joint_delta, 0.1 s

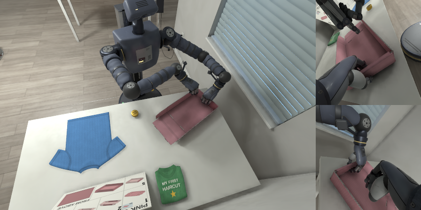R joints 92 6 -91 103 41 -73 78, 508 156 895, 24 12 -96, 85 45 27, 0, tips 21 44 81, 17 48 124, 6 43 74, -10 40 66, -22 39 60. L joints 57 44 -43 81 89 -90 -57, 560 261 798, -1 12 -99, -11 99 12, 5, tips 16 -41 123, 21 -60 124, 4 -61 124, -13 -61 121, -27 -61 109. Torso joints 546. Base. Camera 856 -403 1677, -42 32 -85, 54 84 5

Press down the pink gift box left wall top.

R498466481524442466570500t500500500i500498500m500500500r500500500l501500500 L497499498495497502497495t501489496i500506498m500502499r501502500l500500500 B500500500
